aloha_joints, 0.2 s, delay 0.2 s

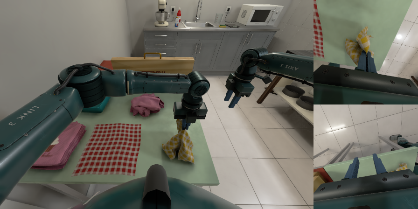R joints 99 50 -106 78 -82 82 -63, 534 -340 970, -1 1 -100, -100 1 1, 40. L joints 89 -7 -98 74 91 -83 80, 420 -119 936, 0 0 -100, -1 -100 0, 2. Torso joints 416. Base. Head 0 43. Camera 112 0 1349, 73 0 -68, 0 -100 0
[1.551, -0.121, -1.702, 1.297, 1.589, -1.443, 1.404, 0.02, 1.725, 0.879, -1.857, 1.359, -1.425, 1.434, -1.105, 0.36, 0.416, 0.000, 0.000, 0.000, -0.001, 0.752]

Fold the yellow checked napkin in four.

[1.489, -0.030, -1.749, 1.366, 1.527, -1.383, 1.392, 0.03, 1.725, 0.879, -1.857, 1.359, -1.426, 1.435, -1.105, 0.36, 0.416, 0.000, 0.000, 0.000, -0.001, 0.752]
